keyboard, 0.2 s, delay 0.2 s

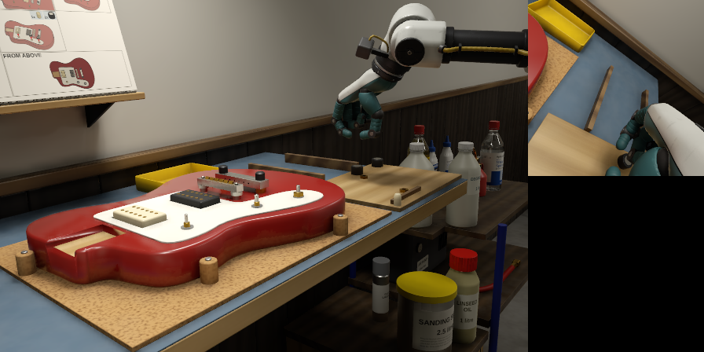R 169 166 931, 1 100 0, -65 1 76, 10, tips 17 29 106, 18 65 108, 7 44 74, -10 41 66, -22 40 59. Base. Camera 258, -1 24 97, 100 4 0

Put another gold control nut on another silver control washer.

> d6 f13 w11 q6 x1
